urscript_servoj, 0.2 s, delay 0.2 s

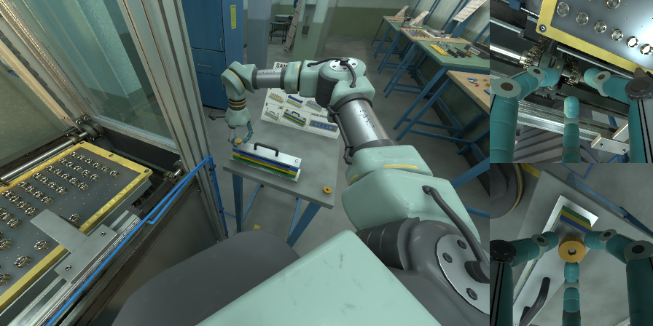R joints 102 36 -108 80 -108 97 -116, 576 -247 103, 0 0 -100, 62 -79 -1, 33, tips 0 -24 146, 21 12 146, -21 13 146. L joints 120 83 -95 111 -134 144 -26, 349 471 225, 0 0 -100, 100 2 0, 32, tips 0 24 147, 21 -12 147, -20 -12 147. Torso joints 397. Base. Head -27 47. Camera 97 -34 531, 61 -31 -73, -45 -89 0
servoj([1.7815, 0.6353, -1.8834, 1.4018, -1.8829, 1.6959, -2.0303]) # right
rq_move(195) # right
set_thumb([0.000, -0.024, 0.146]) # right
set_index([0.021, 0.012, 0.146]) # right
set_middle([-0.021, 0.013, 0.146]) # right
servoj([2.0920, 1.4409, -1.6657, 1.9319, -2.3467, 2.5195, -0.4483]) # left
rq_move(198) # left
set_thumb([0.000, 0.024, 0.147]) # left
set_index([0.021, -0.012, 0.147]) # left
set_middle([-0.020, -0.012, 0.147]) # left
set_torso([0.397])
set_base([0.000, 0.000, 0.0000])
set_head([-0.4676, 0.8209])

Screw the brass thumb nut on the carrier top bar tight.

servoj([1.8029, 0.6262, -1.9235, 1.3981, -1.8491, 1.6717, -2.5129]) # right
set_thumb([0.000, -0.025, 0.146]) # right
rq_move(199) # left
set_middle([-0.020, -0.011, 0.146]) # left
set_base([0.000, 0.000, 0.0005])
